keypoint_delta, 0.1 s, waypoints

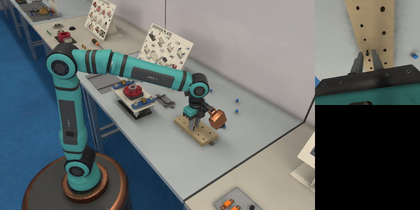R 166 797 911, 0 100 0, 80 0 59, 24. Base. Camera 1700, 0 59 80, 100 1 0

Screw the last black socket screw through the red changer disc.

R501501500512499510487499491 B500499500
